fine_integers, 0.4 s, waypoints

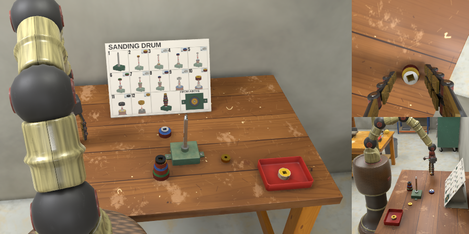R 590 244 832, 0 0 -100, -55 83 0, 62. Camera -368 -258 1783, 76 10 -64, 13 -99 1
59042,24357,83190,9084,-30049,43,6187

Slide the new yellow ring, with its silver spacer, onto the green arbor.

59043,24369,83219,9213,-30001,53,3182
